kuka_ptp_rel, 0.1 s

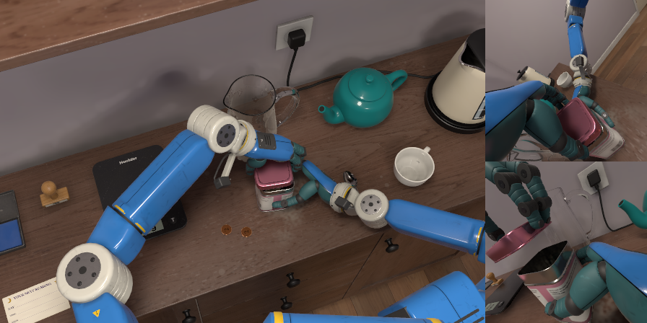R joints 6 66 -38 112 131 5 3, 529 -193 52, 28 90 -34, 95 -30 0, 68, tips 15 5 124, 21 88 125, 4 89 125. L joints 79 18 -63 72 103 -63 -47, 526 -183 166, 4 -8 -100, 30 95 -7, 75, tips 14 1 125, 24 -89 125, 7 -89 125. Torso joints 581. Base. Camera 73 118 1297, 39 -20 -90, -44 -90 0

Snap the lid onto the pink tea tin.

R: PTP_REL {A1 -0.22, A2 -0.08, A3 0.26, A4 -0.02, A5 -0.10, A6 -0.16, A7 0.01}
R: GRIP(53.5)
L: PTP_REL {A1 -0.27, A2 -0.26, A3 -0.21, A4 -0.16, A5 -0.25, A6 0.27, A7 -0.12}
L: GRIP(60.9)
